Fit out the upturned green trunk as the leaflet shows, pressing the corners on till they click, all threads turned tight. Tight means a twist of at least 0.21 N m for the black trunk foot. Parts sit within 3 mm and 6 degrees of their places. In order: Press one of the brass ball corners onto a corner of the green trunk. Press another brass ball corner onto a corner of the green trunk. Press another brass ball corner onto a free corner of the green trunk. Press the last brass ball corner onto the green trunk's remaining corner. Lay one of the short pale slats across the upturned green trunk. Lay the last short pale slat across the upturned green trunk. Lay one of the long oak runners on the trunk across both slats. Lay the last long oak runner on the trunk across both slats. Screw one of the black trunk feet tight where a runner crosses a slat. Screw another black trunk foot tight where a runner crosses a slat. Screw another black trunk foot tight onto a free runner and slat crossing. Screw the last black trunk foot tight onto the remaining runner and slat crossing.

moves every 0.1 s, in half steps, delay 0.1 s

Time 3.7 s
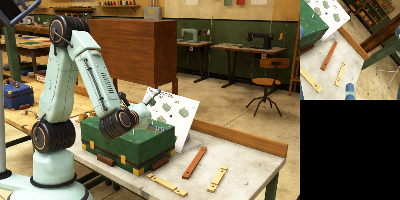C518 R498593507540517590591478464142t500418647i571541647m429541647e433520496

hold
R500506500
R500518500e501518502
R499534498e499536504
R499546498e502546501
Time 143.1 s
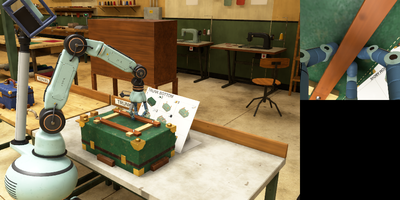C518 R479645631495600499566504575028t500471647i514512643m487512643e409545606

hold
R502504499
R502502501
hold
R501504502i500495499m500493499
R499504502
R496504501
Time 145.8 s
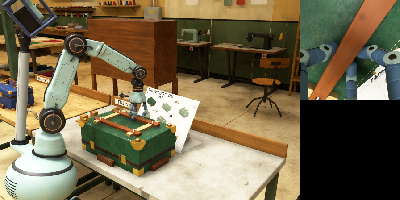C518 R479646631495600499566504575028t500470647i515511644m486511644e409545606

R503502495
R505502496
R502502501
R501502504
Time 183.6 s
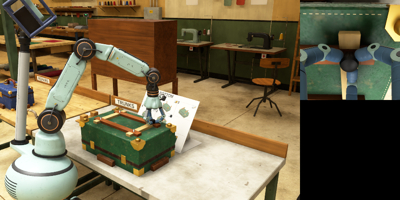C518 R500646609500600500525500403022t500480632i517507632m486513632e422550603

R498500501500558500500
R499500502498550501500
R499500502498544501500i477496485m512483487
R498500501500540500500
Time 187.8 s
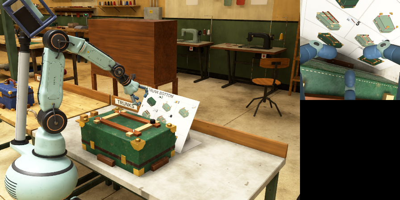C518 R483631662550579535567491426043t500470632i526515633m474515632e389539599

R484512554485468500500
R484514554484468500500
R484514554484468500500
R484514554485468500500
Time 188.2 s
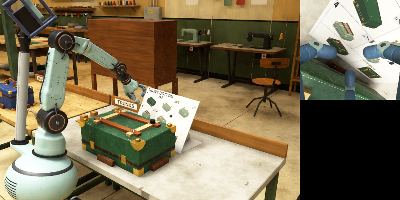C518 R480634674542583536582482446043t500470632i526515633m474515632e394540603

R484516554485468498500
R484518554483468498500
R483518552484468500500
R485518552485468500500
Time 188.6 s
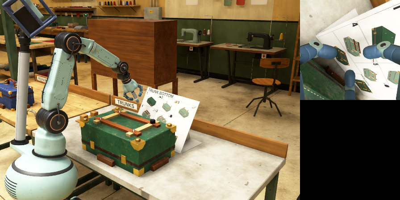C518 R475638687533588534593475474043t500470632i526515633m474515632e401544611

R485518552485468498500
R484520554485468498500
R483522552485468500500
R485524550487468499500
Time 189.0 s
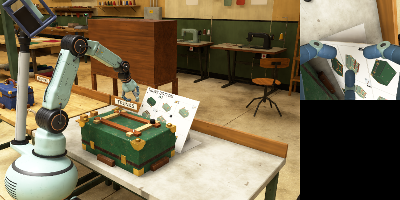C518 R472642697527591531596472497043t500470632i526515633m474515632e405547617

R485526550487466499500
R485526550485466500500
R487526549485466500500
R487528549487466499500
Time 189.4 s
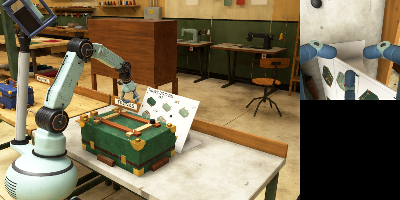C518 R468648710519595526592474528043t500470632i526515633m474515632e411554629

R485528550487466499500
R484530548487466499500
R486530547487466499500
R488530547487466499500
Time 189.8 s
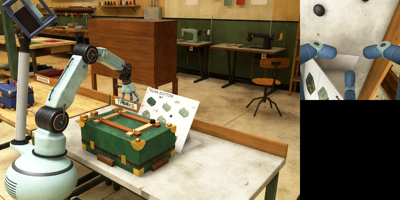C518 R465655720514597520581477554043t500470632i526515633m474515632e414563639

R486534547487466499500
R486534545490466501500
R486534545490466501500
R487536543488466501500
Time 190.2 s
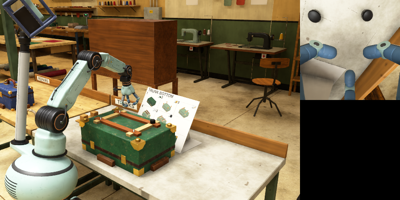C518 R462661729510598515566483573043t500470632i526515633m474515632e416571647

R491524529492478500500
R497508511498492501500
hold
hold
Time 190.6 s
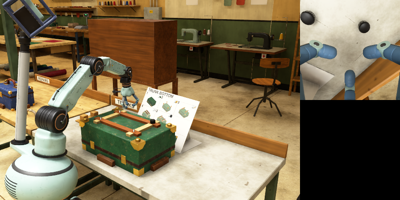C518 R460665734507599511556487582043t500470632i526515633m474515632e417579654

R495518520496486501500
R490536538490470501500
R486546547490468501500
R485542544494474502500
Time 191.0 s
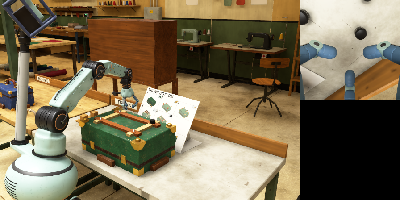C518 R458672741505600506541492591043t500470632i526515633m474515632e418591661

R490526525496484501500
hold
hold
hold
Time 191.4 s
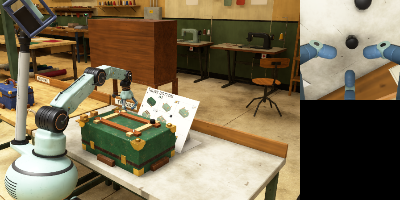C518 R457675744504600505535494594043t500470632i526515633m474515632e418597664

R501520504
R501542504502502499500
R503556503
R503560503
